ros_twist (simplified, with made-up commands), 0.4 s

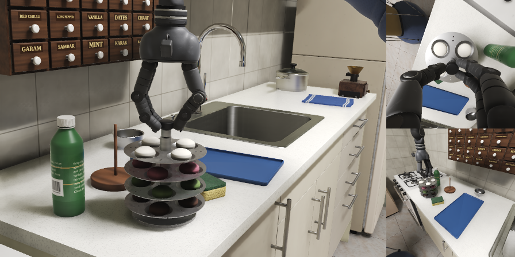R 614 -215 1105, 0 1 -100, 100 0 0, 20, tips 0 -21 176, 15 21 178, -15 21 178. Camera 501 608 1307, 7 -96 -25, -100 -9 4

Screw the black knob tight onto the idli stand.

twist: {linear: {x: 0.001, y: 0.000, z: -0.002}, angular: {x: 0.00, y: 0.00, z: -0.03}}
gripper: {position: 0.023}
thumb: {thumb_x: 0.000, thumb_y: -0.026, thumb_z: 0.007}
index: {index_x: 0.000, index_y: 0.025, index_z: 0.007}
middle: {middle_x: 0.000, middle_y: 0.022, middle_z: 0.005}
